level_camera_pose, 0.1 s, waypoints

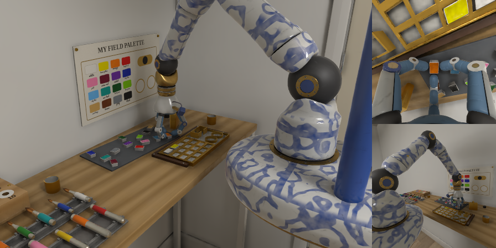R -60 462 1046, 0 100 0, -100 0 -8, 27, tips 0 -21 133, 19 11 133, -18 10 133. Base. Camera 474, 0 37 93, 100 -1 0
R485616511500600500400500492027t500500500i500500500m500500500 B500500500

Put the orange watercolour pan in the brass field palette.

R485616511500600500400500492004t500506500i494496500m505498500
